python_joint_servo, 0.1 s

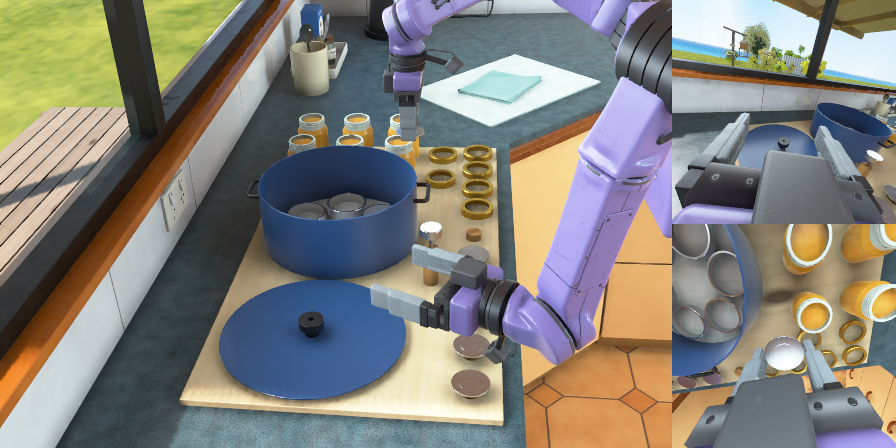R joints 115 63 64 109 -49 -100 79, 481 -284 159, 0 1 -100, -9 -100 -1, 54. L joints 147 30 -23 131 -95 93 -26, 495 289 210, 86 -50 0, -50 -86 0, 94. Torso joints 830. Base. Camera 481 1163 817, 9 -85 -51, -100 -7 -6
right.servo_j([2.010, 1.091, 1.121, 1.894, -0.851, -1.751, 1.373])
right.gripper.move(0.054)
left.servo_j([2.563, 0.528, -0.394, 2.284, -1.651, 1.622, -0.451])
left.gripper.move(0.094)
torso.move(0.830)
base.move(0.000, 0.000, 0.000)

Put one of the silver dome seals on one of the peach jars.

right.servo_j([1.957, 1.091, 1.143, 1.635, -0.845, -1.785, 1.140])
right.gripper.move(0.042)
left.servo_j([2.559, 0.530, -0.392, 2.281, -1.651, 1.623, -0.454])
torso.move(0.831)
